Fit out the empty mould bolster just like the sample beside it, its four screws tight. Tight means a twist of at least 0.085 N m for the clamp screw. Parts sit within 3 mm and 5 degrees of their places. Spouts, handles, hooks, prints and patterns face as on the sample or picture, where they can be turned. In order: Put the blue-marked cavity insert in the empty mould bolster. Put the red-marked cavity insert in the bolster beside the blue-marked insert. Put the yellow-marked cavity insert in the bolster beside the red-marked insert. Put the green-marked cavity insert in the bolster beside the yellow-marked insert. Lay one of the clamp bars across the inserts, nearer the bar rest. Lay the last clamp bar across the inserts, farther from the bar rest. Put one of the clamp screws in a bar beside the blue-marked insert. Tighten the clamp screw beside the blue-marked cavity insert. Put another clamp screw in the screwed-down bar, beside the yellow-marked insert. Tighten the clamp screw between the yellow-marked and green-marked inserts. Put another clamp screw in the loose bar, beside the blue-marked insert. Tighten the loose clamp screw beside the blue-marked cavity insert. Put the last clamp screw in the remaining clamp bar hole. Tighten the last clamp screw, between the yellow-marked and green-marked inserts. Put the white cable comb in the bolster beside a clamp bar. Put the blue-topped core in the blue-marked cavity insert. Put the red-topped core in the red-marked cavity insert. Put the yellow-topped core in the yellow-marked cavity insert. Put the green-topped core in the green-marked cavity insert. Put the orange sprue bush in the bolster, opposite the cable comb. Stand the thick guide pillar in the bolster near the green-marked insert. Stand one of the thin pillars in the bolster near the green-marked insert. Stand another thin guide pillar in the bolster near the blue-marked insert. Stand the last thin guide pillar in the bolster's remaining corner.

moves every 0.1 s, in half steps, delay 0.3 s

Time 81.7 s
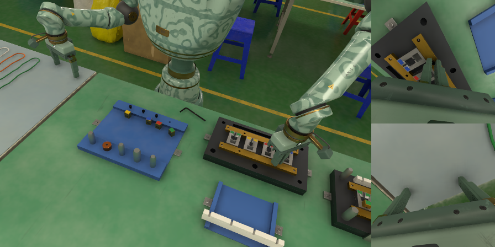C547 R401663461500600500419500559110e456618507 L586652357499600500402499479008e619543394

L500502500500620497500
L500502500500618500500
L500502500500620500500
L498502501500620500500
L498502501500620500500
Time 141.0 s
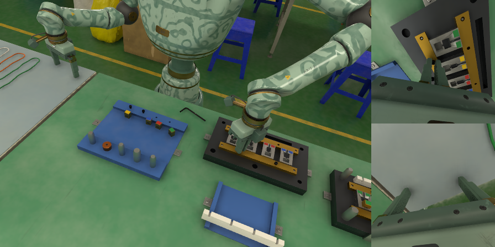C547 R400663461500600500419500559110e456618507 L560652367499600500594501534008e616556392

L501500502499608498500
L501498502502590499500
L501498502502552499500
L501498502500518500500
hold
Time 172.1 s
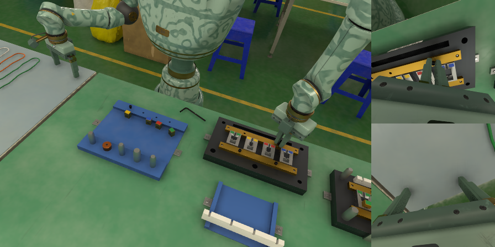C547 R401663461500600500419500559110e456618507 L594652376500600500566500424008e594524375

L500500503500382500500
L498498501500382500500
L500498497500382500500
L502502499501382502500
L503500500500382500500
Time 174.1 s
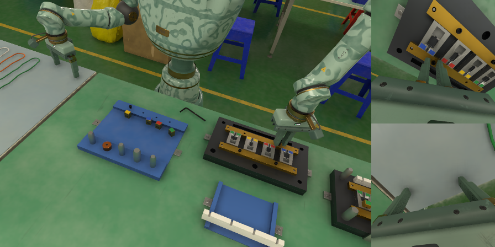C547 R401663461500600500419500559110e456618507 L594652376499600500403499474015e616529391

L501500502498412501500
L500500500501446502500
hold
L500498500500498500500
hold
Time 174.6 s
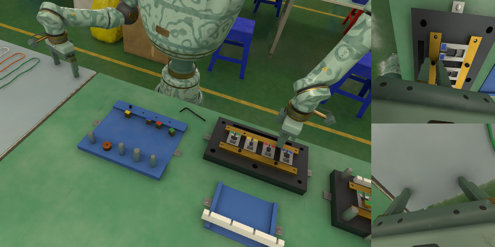C547 R401663461500600500419500559110e456618507 L594652376499600500464499407015e617530392

hold
L500500500500550500485
L500500500500600500500
L500500503499618498500
L500500503499618498500
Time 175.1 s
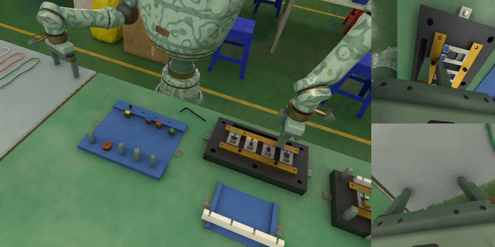C547 R401663461500600500419500559110e456618507 L594652376499600500463500407015e617530392

L500500503502618499500
L501500502502618499500
L501500502500620500500
L501500502500618500500
L501500502500618500500
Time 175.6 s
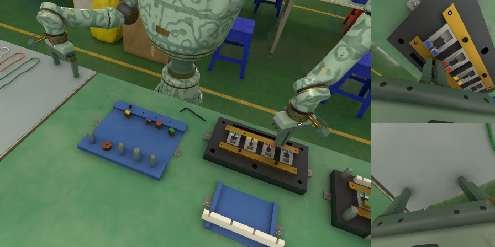C547 R401663461500600500419500559110e456618507 L594652376499600500401499490008e615529390

L501500502499620498500e480494483
L501500502499618498500
L501500502500618497500
L501500502500620497500
L501500502500620500500
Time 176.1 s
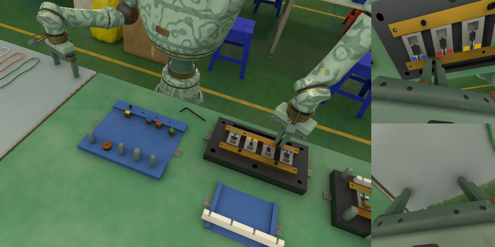C547 R401663461500600500420500559110e456618507 L594652376499600499447500585008e611527386

L501500502500618500500
L501500502499618498500
L500500500499618498500
L500500500499618498500
L500502500500618500500
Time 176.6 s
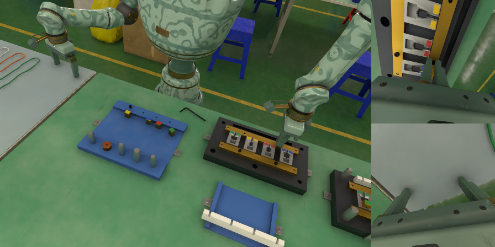C547 R400663461500600500419500559110e456618507 L594652376499600500553501585008e603525380

L500502500502616499500
L500502500499618498500
L500502500500616500500
L500502500500606500500
L497502500500586500500
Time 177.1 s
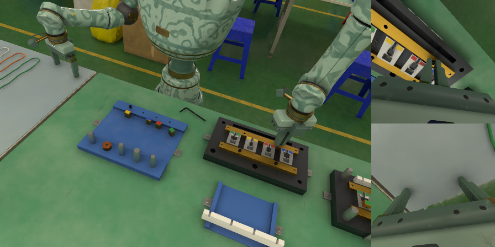C547 R401663461500600500419500559110e456618507 L594652376500600500600500490008e597524377

L497502500500550500500
L497500500500516500500
hold
hold
L498500501498450501510
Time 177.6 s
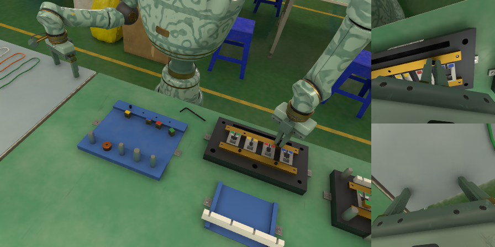C547 R401663461500600500419500559110e456618507 L594652376500600500566500425008e594524375

L498500501498400501507
L500500500500380500500
L502500499501378502500
L500500500501380502500
L500498500500382500500e526502515
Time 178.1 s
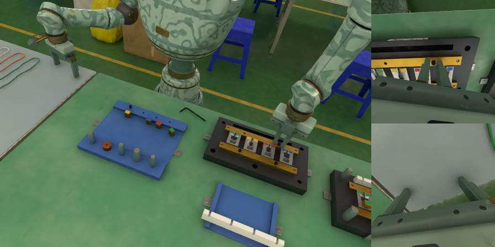C547 R401663461500600500420500559110e456618507 L594652376500600500593500462015e596524376

L500498500500382500500
L503500500500382500500
L503500500500382500500
L500498500500382500500
L498498501500384500500
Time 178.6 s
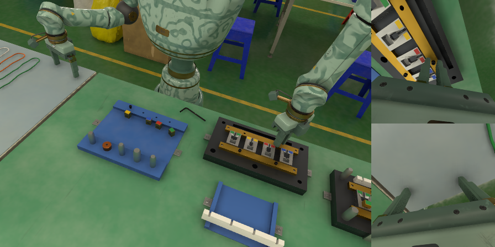C547 R401663461500600500419500559110e456617507 L594652376499600500574501567015e603525380

L500500500500384500500
L500500500501382502500
L501500502501382502500
L501500502500382500500
L500500500500382500500
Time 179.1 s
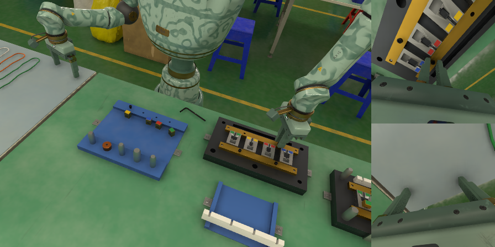C547 R401663461500600500419500559110e456617507 L594652376499600500473500596015e611527387

L500498500500382500500
L500498500500380500500
L501500502500382500500
L501500502501382502500
L500500500501382502500
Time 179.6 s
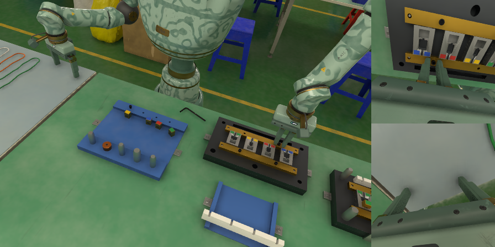C547 R401663461500600500419500559110e456617507 L594652376499600500402499519015e615529390

L500500500500382500500
L500500500500394500500
L500498500500412500500
L501498502500448500500
L500500500500480500500
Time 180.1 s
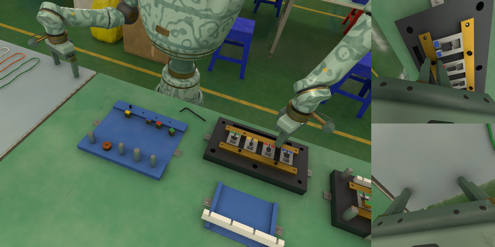C547 R401663461500600500419500559110e456617507 L594652376499600500439499421015e617530392

L500500500
hold
L500498500500510500492
L500498500500550500500
L500498503500594500500
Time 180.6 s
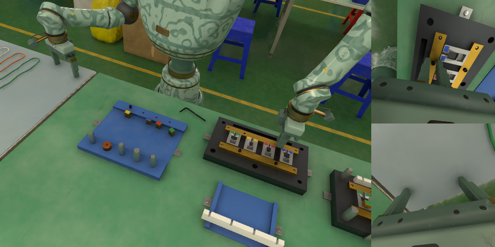C547 R401663461500600500419500559110e456617507 L594652376499600500468500405015e617530392

L500498503500616500500
L500500503500620500500
L500500503500618500500
L500498503500618500500
L503498503499618498500e488490489
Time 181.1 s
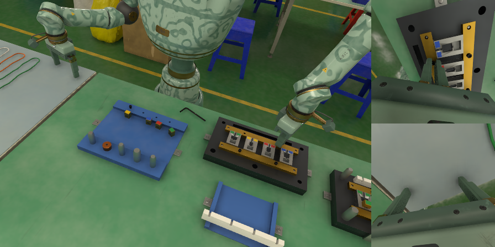C547 R401663461500600500420500559110e456617507 L594652375499600500415499448008e616529391

L503498503499620498500
L503498503500620497500
L503500503502618499500
L503500503502618499500
L503500503500618497500
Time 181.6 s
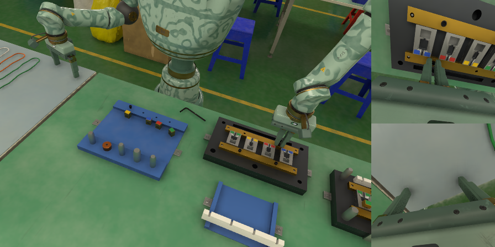C547 R400663461500600500420500559110e456618507 L594652376499600499416499554008e614528389

L504500502499620498500
L503500500499620498500
L503500500500618497500
L503500500500618497500
L503500500500618500500
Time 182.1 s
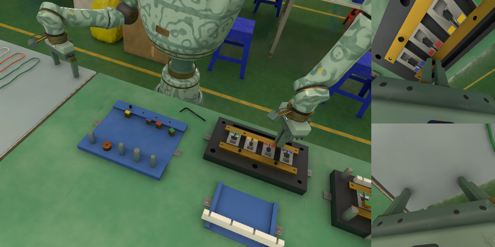C547 R400663461500600500419500559110e456618507 L594652376498600500511501599008e608526384

L502500499500618500500
L502500499499618498500
L502500499499620498500
L500500500499618498500
L499500498499616498500
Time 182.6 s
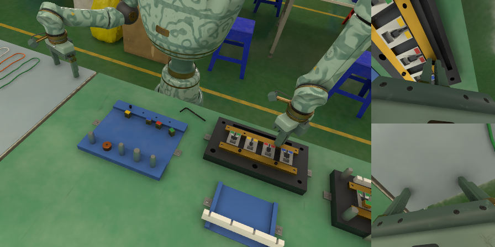C547 R401663461500600500419500559110e456618507 L594652376499600500594501534008e600525378

L499500498500604500500
L499500498500588500500
L497500500500552500500
L497500500
hold
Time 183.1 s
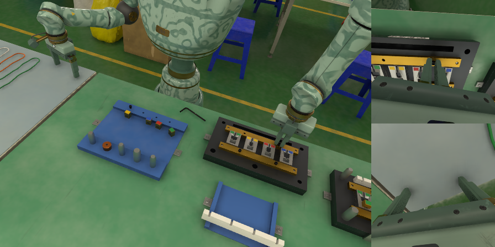C547 R401663461500600500419500559110e456618507 L594652376500600500577500436008e595524376

hold
L497500500498450501507
L497500500498400501500
L500500500501380502500
L501498502501378502500
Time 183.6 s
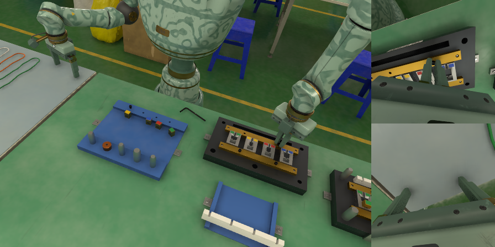C547 R401663461500600500419500559110e456618507 L594652376500600500569500427008e595524376

L500498500500380500500
L500500500500382500500
L500500500500382500500e528504518
L501498502500382500500
L501498502500384500500
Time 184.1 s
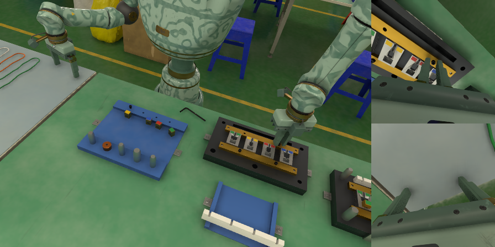C547 R401663461500600500420500559110e456618507 L594652376499600500596501529015e600525378

L501500502500384500500
L501500502500382500500
L500500500501382502500
L500498500501382502500
L501498502500384500500
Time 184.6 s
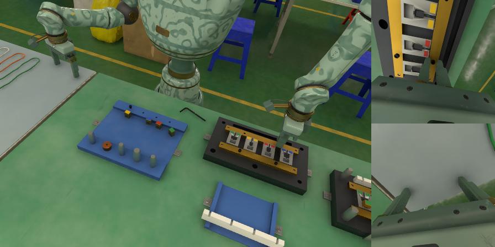C547 R401663461500600500419500559110e456618507 L594652376499600500517500599015e609526385

L500500500500382500500
L500500500500382500500
L501500502500382500500
L501500502500380500500
L500500500500382500500
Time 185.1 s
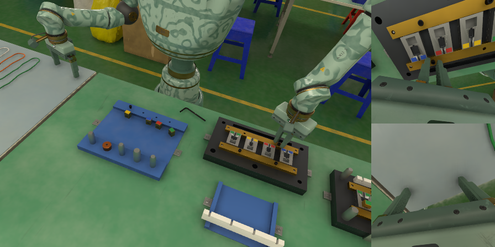C547 R401663461500600500419500559110e456618507 L594652376499600500419499559015e614528389

L500498500500382500500
L500498500500382500500
L500500500501382502500
L501500502501392502500
L500500500500410500500
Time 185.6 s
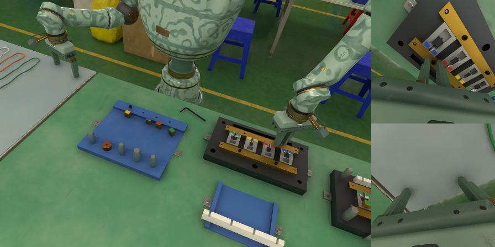C547 R401663461500600500419500559110e456618507 L594652376500600500411500454015e617529392

L500500500499448498500
hold
L500498500498498501500
hold
L500500500500500500500
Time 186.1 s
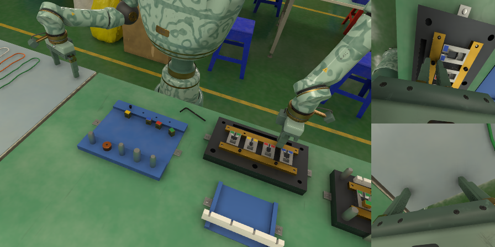C547 R401663461500600500419500559110e456618507 L594652376500600500467500406015e617530392

hold
hold
L501498502500550500492
L500498503500598500500
L500498503500616500500
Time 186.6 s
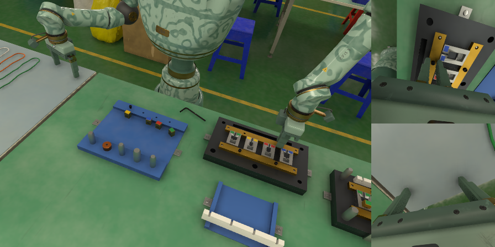C547 R401663461500600500419500559110e456618507 L594652376499600500467500405015e617530392

L500498503500618500500
L500498503499620498497
L501498502500618497500
L503498503502618499500
L503498503502618499500
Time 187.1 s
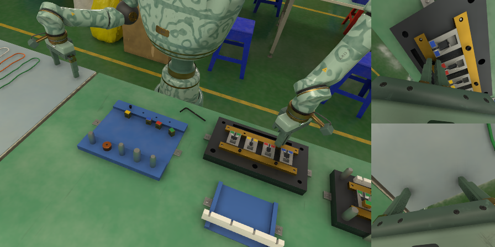C547 R401663461500600500420500559110e456618507 L594652375499600500405498467008e616529391

L503498503499618498500
L503498503499618498500
L503500503500620497500
L503500503500620497500
L504500502502618499500
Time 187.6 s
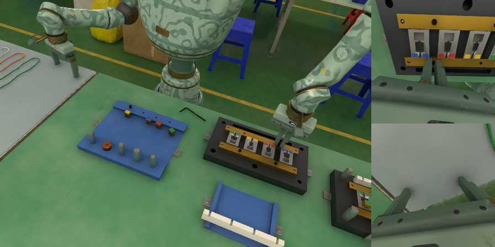C547 R400663461500600500419500559110e456618507 L594652376499600499428499570008e614528389

L503500500502618499500
L503500500499618498500e468490475
L503500500499618498500
L503500500499618498500
L502500499499616498500
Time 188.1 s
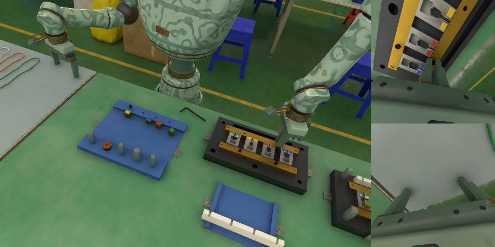C547 R400663461500600500419500559110e456618507 L594652376499600500531500595008e607526383

L502500499499606498500
L502500499499588498500
L500500500502552499500
L500500500502518499500
hold
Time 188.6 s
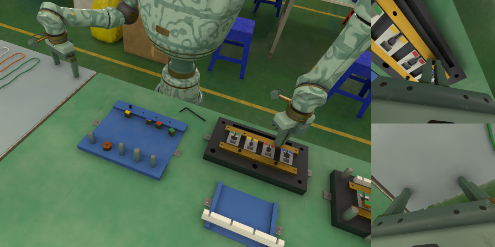C547 R401663461500600500419500559110e456618507 L594652376499600500598501522008e600525379

hold
L500500500500500500505
hold
hold
hold
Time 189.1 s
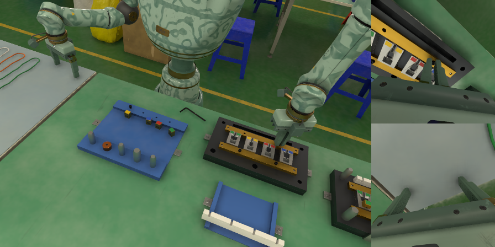C547 R401663461500600500419500559110e456618507 L594652376499600500600501506011e599525378

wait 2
L501498502
L502498506
L502500509499498498500
hold
L498500501500500500500
L498502501
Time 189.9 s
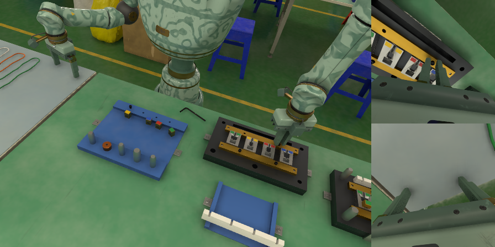C547 R401663461500600500419500559110e456618507 L594652377500600500600500507013e600525378

L500502500
hold
hold
hold
L500500500500500500487
hold
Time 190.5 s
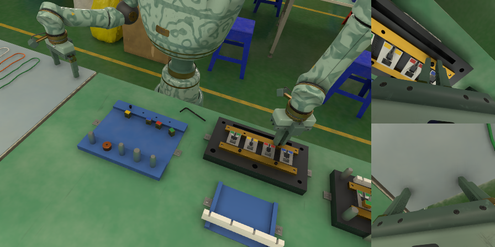C547 R401663461500600500419500559110e456618507 L594652377500600500600500507013e600525378

hold
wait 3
L504500502500522500500
L504500502500544500500
L504500502500552500500
L504500502502552499500
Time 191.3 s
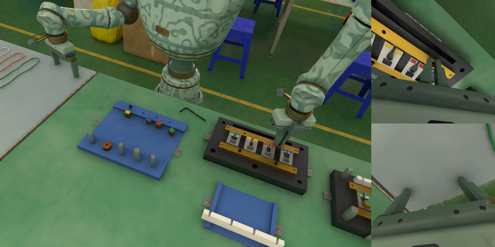C547 R400663461500600500419500559110e456618507 L594652377499600500600501505008e600525378

L504500502502550499500
L503502500500542500500
L503502500500526500500
hold
hold
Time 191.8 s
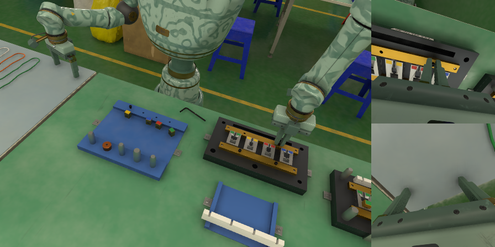C547 R400663461500600500419500559110e456618507 L595652377500600500592501461008e598525377

L500500500500500500500
hold
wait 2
L500500500500500500510
L500500500500500500506
hold
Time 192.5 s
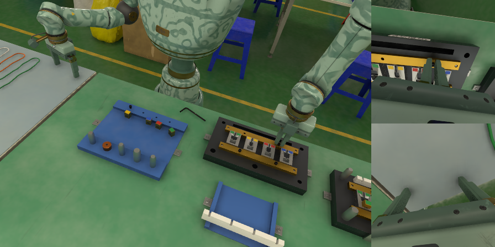C547 R401663461500600500419500559110e456618507 L595652377500600500589500455008e598525377

hold
hold
L500500500500502500500
Le511500507
hold
L501498502e522500513
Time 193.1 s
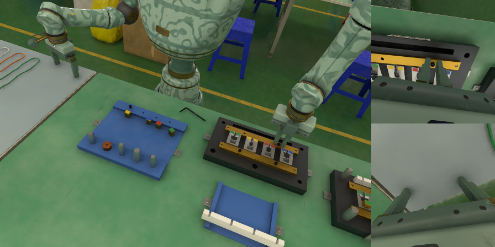C547 R401663461500600500419500559110e456618507 L595653377500600500589501455014e597525377

Le523500515
Le523502515
Le524504516
Le527504519
L503500500e535506526
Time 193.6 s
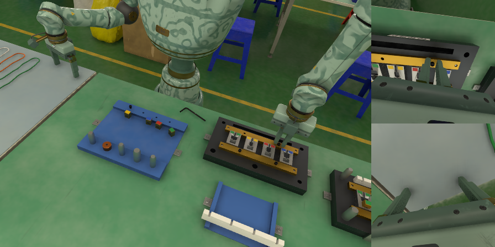C547 R401663461500600500420500559110e456618507 L595653377499600500589501455014e603525380

L501500502e528508521
L501500502
L501488502
L500468500
L480456507499496498500
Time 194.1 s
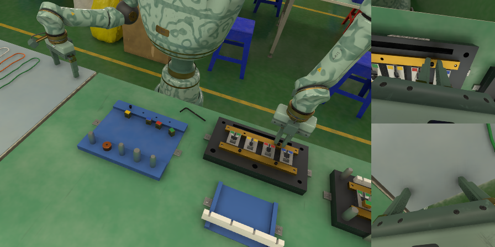C547 R401663461500600500419500559110e456617507 L595653377499600500589501454014e609527385

L445454518499486498500
L413462527500462500500
L391478532500432500500
L379492534500410500500
L376498533500398500500
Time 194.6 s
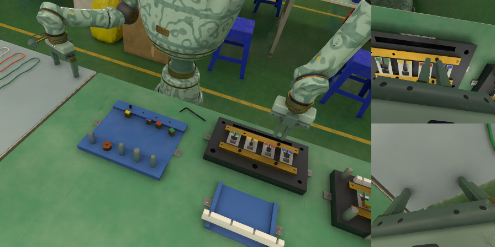C547 R401663461500600500419500559110e456617507 L587643379500600500592500462014e609519386

L379500534500392500500
L383500535500390500500e511712553
L381502535500390500500e463704539
L376502533499392498500
L375502535499390498500
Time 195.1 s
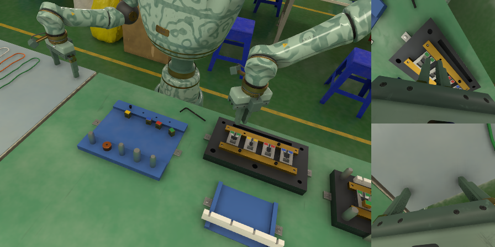C547 R401663461500600500419500559110e456617507 L555641388500600501588499548014e618559396

L376500533499390498500
L376500533498390501500
L378500535498390501500e371568496
L378500535500390500500e368552499
L378500535500390500500e369534500
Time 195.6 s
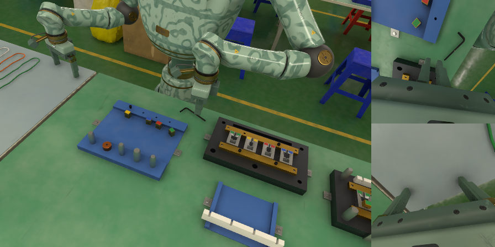C547 R401663461500600500419500559110e456618507 L521642398500600501506499600014e590595397

L381502535500398500500e376524508
L385506534500408503500e383518520
L398514528500430503500e401514528
L418522524501456502500e423512533
L445528518501478502500
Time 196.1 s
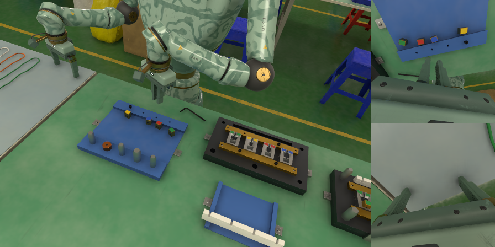C547 R400663461500600500420500559110e456618507 L488642407500600501421500561014e555604398

L469532510
L490528503
L498518501
L502510499
hold
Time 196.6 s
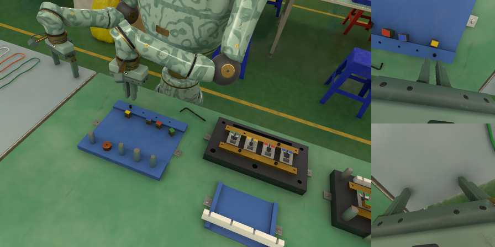C547 R400663461500600500419500559110e456618507 L471648412500600501407500536014e542606405

hold
hold
L501510502500498500506
L500522500
L500528500500500500500
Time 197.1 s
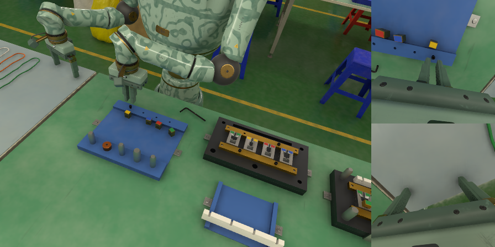C547 R400663461500600500419500559110e456618507 L471650412499600501407499536014e543607405

L500526500
L501518502
L501512502
L500506500
hold
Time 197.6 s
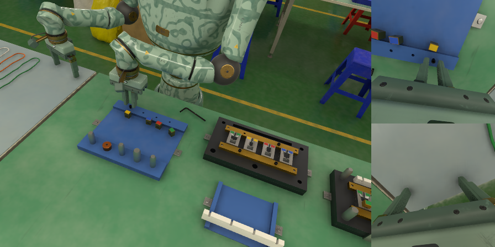C547 R400663461500600500419500559110e456618507 L471656412500600501406499535020e543608407

hold
hold
L500500500500500500480
hold
hold
L501498502
